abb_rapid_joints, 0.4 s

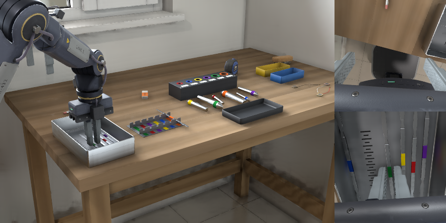R joints -5 28 9 102 -28 58 -54, 449 -158 20, 0 0 -100, 99 -11 0, 11. L joints -28 22 1 83 -18 85 32, 437 88 185, 0 0 -100, 0 -100 0, 110. Torso joints 391. Camera -141 -1093 549, 63 68 -38, 73 -68 -1
T_ROB_R: MoveAbsJ [-4.9,27.7,9.3,102.4,-28.1,58.2,-53.9], vmax, fine, tool0;
T_ROB_R: g_MoveTo 11.2;
T_ROB_L: MoveAbsJ [-27.8,22.0,1.1,83.3,-18.0,84.9,32.1], vmax, fine, tool0;
T_ROB_L: g_MoveTo 110.0;
Set_torso [391.1];

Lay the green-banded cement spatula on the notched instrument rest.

T_ROB_R: MoveAbsJ [-4.8,28.0,9.1,102.7,-28.4,57.5,-53.7], vmax, fine, tool0;
